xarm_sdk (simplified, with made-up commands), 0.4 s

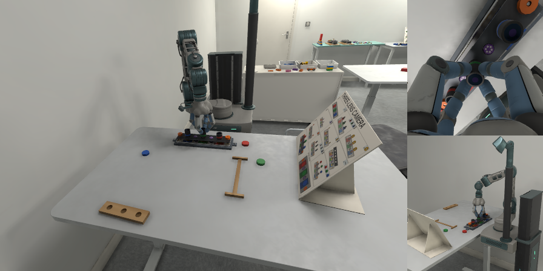R 329 -49 84, 0 0 -100, -99 17 0, 24, tips 0 -21 157, 21 0 157, 0 22 157, -22 0 157. Base. Camera 1165 189 568, -82 -23 -52, -23 97 -7
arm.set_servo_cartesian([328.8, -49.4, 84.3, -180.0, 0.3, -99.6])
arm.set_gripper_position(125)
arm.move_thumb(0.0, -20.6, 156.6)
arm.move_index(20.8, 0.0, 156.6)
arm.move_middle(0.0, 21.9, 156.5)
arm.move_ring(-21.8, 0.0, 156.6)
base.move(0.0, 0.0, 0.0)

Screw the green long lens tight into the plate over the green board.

arm.set_servo_cartesian([328.7, -49.6, 83.2, -179.9, 0.3, -148.5])
arm.set_gripper_position(47)
arm.move_thumb(0.0, -7.9, 150.5)
arm.move_index(0.1, 0.0, 144.9)
arm.move_middle(0.0, 1.2, 145.7)
arm.move_ring(-1.8, 0.0, 146.6)
